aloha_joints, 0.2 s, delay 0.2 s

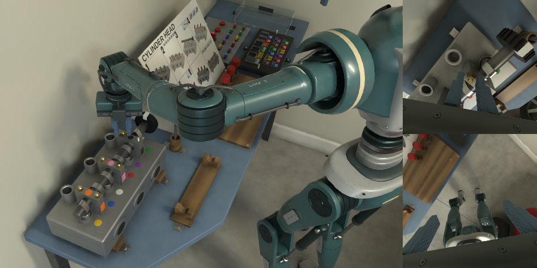R joints 120 32 -87 112 -59 97 -98, 342 -86 416, 0 0 -100, 0 -100 0, 110. L joints 63 97 -77 88 94 -76 149, 318 605 169, 0 0 -100, -37 -93 0, 21. Torso joints 473. Base. Camera -415 815 942, 59 -37 -72, -47 -88 7
[1.095, 1.698, -1.349, 1.542, 1.637, -1.324, 2.602, 0.19, 2.099, 0.563, -1.522, 1.952, -1.029, 1.697, -1.705, 1.00, 0.473, 0.000, 0.000, 0.000]

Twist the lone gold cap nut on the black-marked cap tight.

[1.094, 1.700, -1.349, 1.547, 1.637, -1.323, 2.606, 0.00, 2.100, 0.563, -1.522, 1.953, -1.028, 1.697, -1.704, 1.00, 0.473, 0.000, 0.000, 0.000]
